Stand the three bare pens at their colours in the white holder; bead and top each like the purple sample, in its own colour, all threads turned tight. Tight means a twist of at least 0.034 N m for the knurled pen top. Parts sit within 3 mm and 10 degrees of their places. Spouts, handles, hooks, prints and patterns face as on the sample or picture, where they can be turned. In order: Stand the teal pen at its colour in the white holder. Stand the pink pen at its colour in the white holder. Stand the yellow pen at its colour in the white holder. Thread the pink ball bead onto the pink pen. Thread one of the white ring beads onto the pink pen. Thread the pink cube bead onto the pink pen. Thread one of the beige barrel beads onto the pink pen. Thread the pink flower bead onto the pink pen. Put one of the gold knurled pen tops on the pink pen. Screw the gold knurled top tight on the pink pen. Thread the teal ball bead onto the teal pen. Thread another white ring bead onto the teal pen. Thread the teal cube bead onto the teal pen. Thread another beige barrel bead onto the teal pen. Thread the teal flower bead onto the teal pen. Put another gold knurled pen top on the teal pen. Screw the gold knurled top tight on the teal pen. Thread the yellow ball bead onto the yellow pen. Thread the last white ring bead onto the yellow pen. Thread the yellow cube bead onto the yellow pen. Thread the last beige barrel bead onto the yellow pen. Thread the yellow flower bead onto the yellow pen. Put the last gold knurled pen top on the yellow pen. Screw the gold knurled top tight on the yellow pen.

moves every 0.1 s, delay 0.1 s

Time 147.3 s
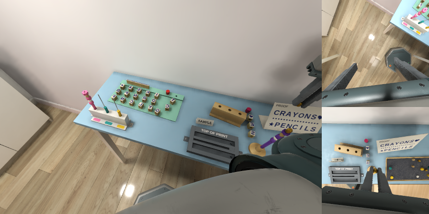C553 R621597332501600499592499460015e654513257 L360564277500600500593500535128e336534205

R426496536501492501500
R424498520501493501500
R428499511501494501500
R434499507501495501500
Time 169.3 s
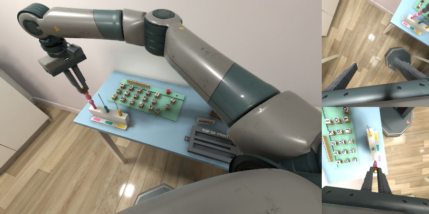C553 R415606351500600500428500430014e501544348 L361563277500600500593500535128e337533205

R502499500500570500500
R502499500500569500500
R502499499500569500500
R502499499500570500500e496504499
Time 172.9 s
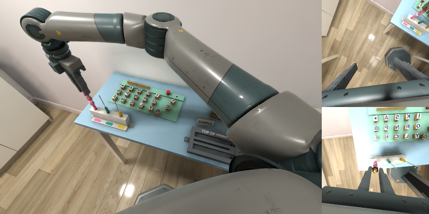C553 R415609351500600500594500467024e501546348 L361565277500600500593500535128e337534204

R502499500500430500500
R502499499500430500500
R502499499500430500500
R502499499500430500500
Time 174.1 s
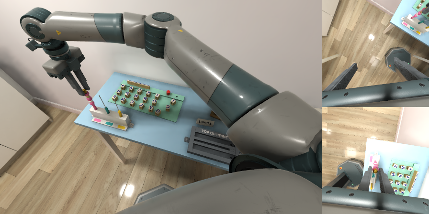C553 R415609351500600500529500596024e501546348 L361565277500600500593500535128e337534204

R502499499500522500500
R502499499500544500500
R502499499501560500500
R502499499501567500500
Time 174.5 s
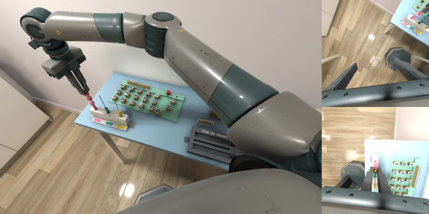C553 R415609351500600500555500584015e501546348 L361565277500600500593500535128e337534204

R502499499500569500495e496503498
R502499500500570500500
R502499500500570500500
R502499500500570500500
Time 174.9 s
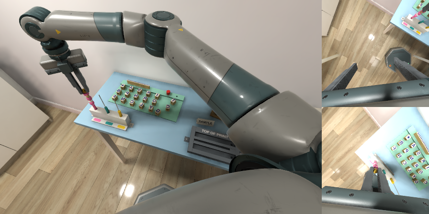C553 R415607351500600500598500521014e501545348 L361564277500600500593500535128e337534205

R502499499501570500500
R502499499501570500500
R502499499501570500500e497504499
R502499499500568500500
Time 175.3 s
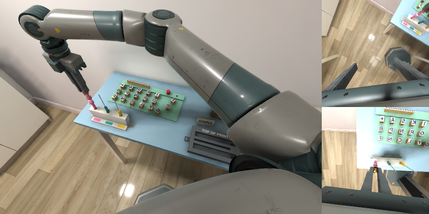C553 R415607351500600500584500445014e501545348 L361564277500600500593500535128e337534204

R502499499500555500500
R502500499500541500500
R501499499500530500500
R501499499500525500500
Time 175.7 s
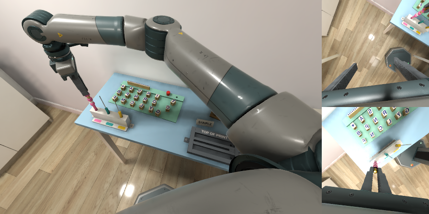C553 R415610351500600500537500407014e501548348 L361566277500600500594500535128e337535204

R502499499500524500500
R502499499500526500500
R502499500500538500500
R502499499500552500500
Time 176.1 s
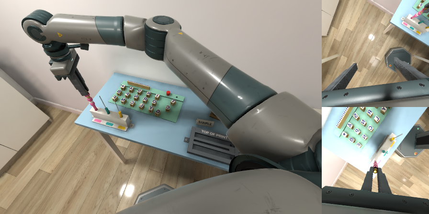C553 R415610351500600500513500401014e501548348 L361566277500600500593500535128e337535204

R502499499500563500500
R502499499501568500500
R502499499501569500500
R502499499500570500500
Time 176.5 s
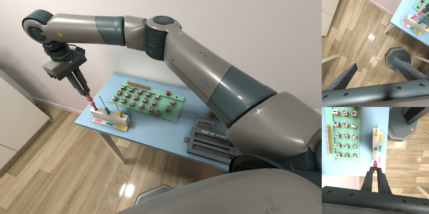C553 R415610351500600500443500418014e501548348 L361566277500600500593500535128e337535204

R502499500500570500500
R502498500500570500500
R502499500500570500500
R502499499500570500500
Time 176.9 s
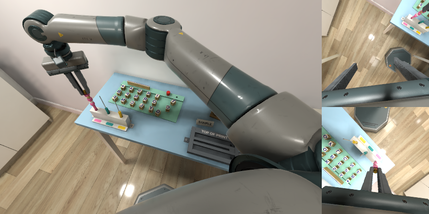C553 R415610351500600500401500483014e501548348 L361566277500600500593500535128e337535204

R502499499500570499500
R502499499500570499500
R502499499500570499500
R502498499500566499500
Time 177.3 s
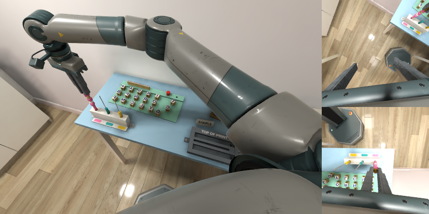C553 R415610351500600500419500558014e501548348 L361566277500600500593500535128e337535204

R502498499500548500500
hold
R502499499500510500500
hold
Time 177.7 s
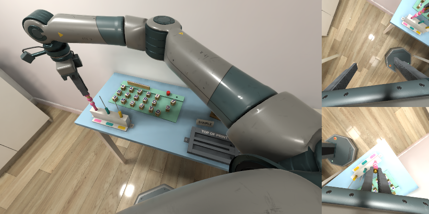C553 R415610351500600500457500590014e501548348 L361566277500600500593500535128e337535204

hold
hold
R502499499500478500510
R501499499500456500500
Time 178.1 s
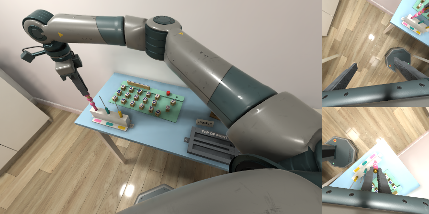C553 R415610351500600500458500591020e501548348 L361566277500600500593500535128e337535204

R501499499500438500500
R501499499501432500500
R501498499501431500500
R501498499500430500500
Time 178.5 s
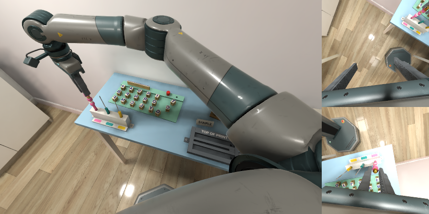C553 R415610351500600500411500546024e501548348 L361566277500600500593500535128e337535204

R501498499500430500500
R502499499500430500500
R502499499500430500500
R502499499500430500500
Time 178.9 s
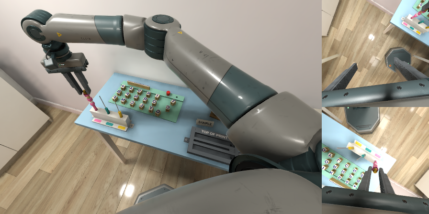C553 R415610351500600500405500469024e501547348 L361566277500600500593500535128e337535204

R502499499500430500500
R501499499500430500500
R502499500500430500500
R502499500500430500500
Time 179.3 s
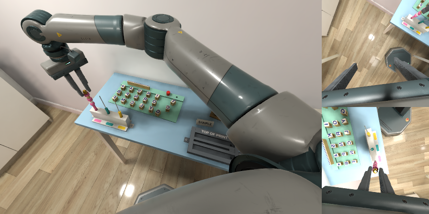C553 R415610351500600500456501410024e501547348 L361566277500600500593500535128e337535204

R502499499500430500500
R502499499499430500500
R502499499499430500500
R502499499500430500500
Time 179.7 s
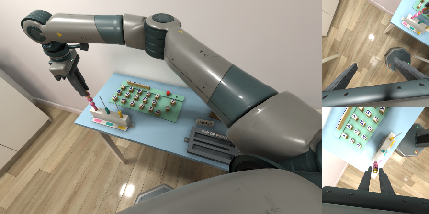C553 R415610351500600500533500406024e501547348 L361566277500600500593500535128e337535204

R501499499500430500500
R501499499500430500500
R501499499500430500500
R502499499500430500500
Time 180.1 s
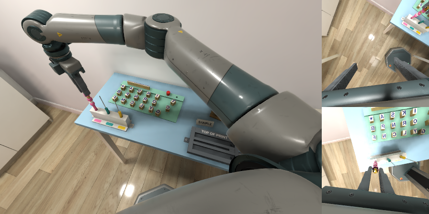C553 R415610351500600500586500449024e501547348 L361566277500600500593500535128e337535204

R502499499500430500500
R502499499500430500500
R502499499500430500500
R502499499500430500500
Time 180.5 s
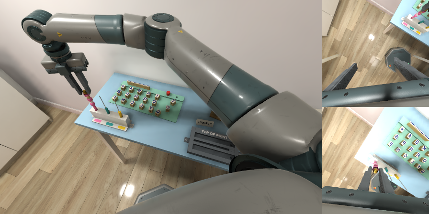C553 R415610351500600500594500535024e501547348 L361566277500600500593500535128e337535204

R502499499500430500500
R502499499500434500500
R501499500500452500500
hold
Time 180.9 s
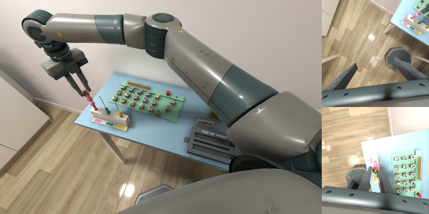C553 R415610351500600500543500590024e501547348 L361566277500600500593500535128e337535204

hold
R502499499
hold
hold
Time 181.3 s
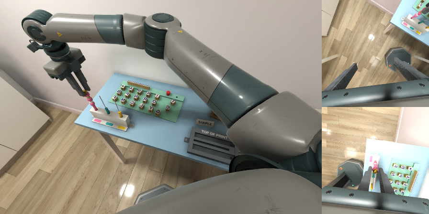C553 R415610351500600500529500596024e501547348 L361566277500600500593500535128e337535204

R502499499500510500486
R502499499500520500500
R502499499500527500500
R502499499500530500500
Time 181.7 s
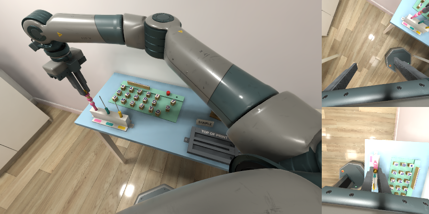C553 R415610351500600500545500589015e501547348 L361566277500600500593500535128e337535204

R502499499500531500495
R502499499500531500500
R502499499500525500500
R502499499500518500500
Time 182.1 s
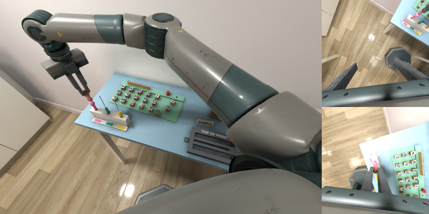C553 R415610351500600500572500569015e501547348 L361566277500600500593500535128e337535204

R502499499500513500500
R502499499500495500500
hold
hold
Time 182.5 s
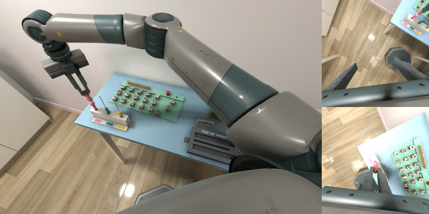C553 R415610351500600500574500567015e501547348 L361566277500600500593500535128e337535204

hold
hold
R502499499500509500500
R502499499500517500500
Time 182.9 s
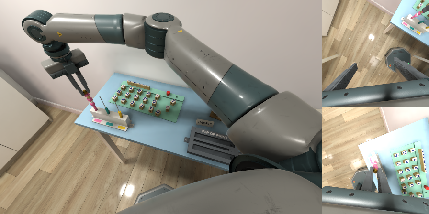C553 R415610351500600500573500568015e501547348 L361566277500600500593500535128e337535204

R502499499500517500500
hold
hold
hold
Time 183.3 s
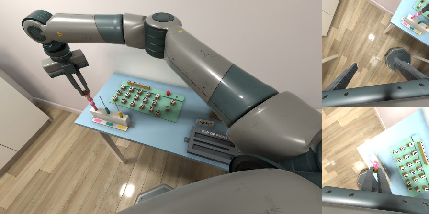C553 R415610351500600500582500557015e501546348 L361566277500600500593500535128e337535204

hold
R501499500500493500500
R502499500500488500500
R502499499500488500500
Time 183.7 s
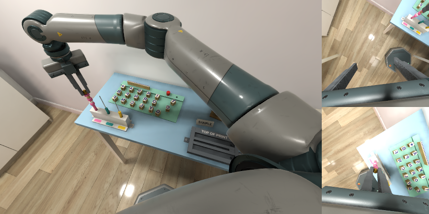C553 R415610351500600499579500561015e501547348 L361566277500600500593500535128e337535204

R502499499501492500517
hold
hold
hold
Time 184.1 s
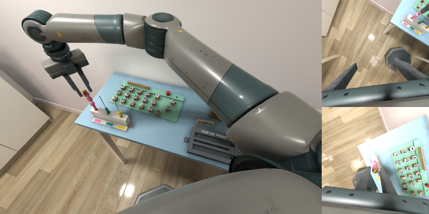C553 R415610351500600500575499567032e501546348 L361566277500600500593500535128e337535204

R501497499
R501488499
R505478499
R521468501500501501500
R540466503500502501500
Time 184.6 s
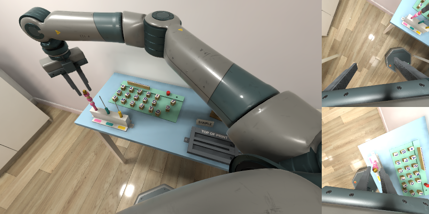C553 R416606351501600500575499567032e502543349 L361566277500600500593500535128e337535204

R563473503499504500500
R579484502499506500500
R589493498499509500500
R592497495499510500500
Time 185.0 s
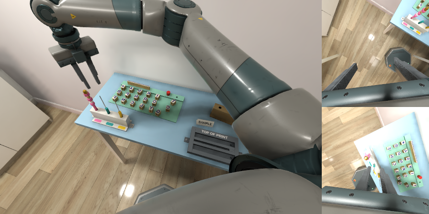C553 R435598353500600500578500563032e524540358 L361566277500600500594500535128e337535204

R592499492499511499500
R592499491499512499500
R592500490499512499500
R593500490499513499500
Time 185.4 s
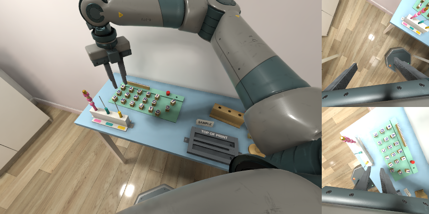C553 R460598351499600501584501554032e545541362 L361566277500600500594500535128e337535203

R593500491499513499500
R593500491499512499500e588501486
R593500491499512499500
R593500491499512499500
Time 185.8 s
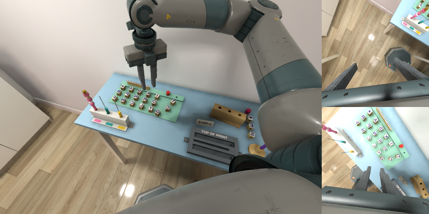C553 R494598348499600500591501540032e582542359 L360566277500600500594500535128e337535203

R593500491499512499500
R593500491499512499500
R592500491499512499500e589505449
R592500491500513499500e585504441
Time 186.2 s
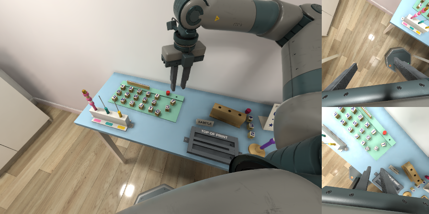C553 R523598346499600500596501528032e612544346 L360566277500600500594500535128e337535204

R592500491500513499500e581504433
R592500490500512499500
R591500488499512499500
R589501485499512499500
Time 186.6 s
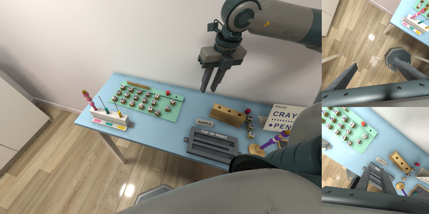C553 R549598344499600500599501515032e632545329 L360566277500600500594500535128e336535204

R587504478500512499500
R584508471500512499500
R582514465500512499500
R579521462500512499500e531508396 Le500499502
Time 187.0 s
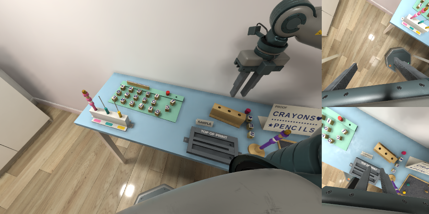C553 R581600338499600500600501500032e655549291 L360566277500600500594500535128e336535204

R576528460500512499500e520509396
R573534460500512499500
R569541461500512499500
R567546462500512499500e498504413 Le500499501
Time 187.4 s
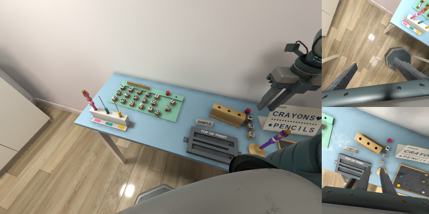C553 R606609326499600500599501486032e661551257 L360566277500600500593500535128e336535205

R565549462500512499500e493505420
R564551461500512500500e489506428
R563552461500511500500e487506436
R561553461500509499500e486509446
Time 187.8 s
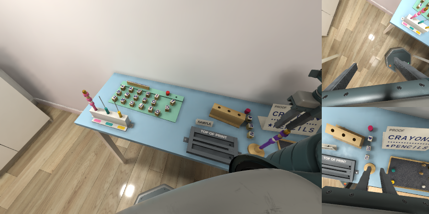C553 R628626314499600500596501473032e659553233 L360566277500600500594500535128e336535205

R555552465500507499500e487511456
R546550471e490511469
R531543480e494510484
R517534489500501499500e497510492
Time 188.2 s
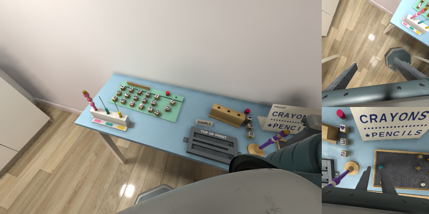C553 R645644303499600500594501466032e655557221 L360567278500600500593500535128e336535205

R507520495e499507498
Re500503500
hold
hold
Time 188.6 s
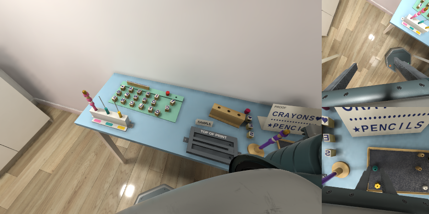C553 R648650301499600499594500465032e655559221 L360566277500600500593500535128e336535205

hold
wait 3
R499500500
hold
hold
